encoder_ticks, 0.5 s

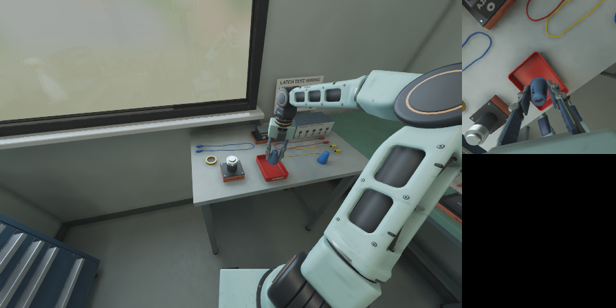R joints 51 40 63 98 -38 67 -146, 522 -63 945, 0 0 -100, -22 -98 0, 40. Torso joints 296. Camera 3 135 1438, 74 0 -68, 0 -100 0
2630,2501,2761,3158,1616,2808,392,40,296

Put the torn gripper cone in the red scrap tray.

2613,2529,2728,3185,1586,2759,412,26,296
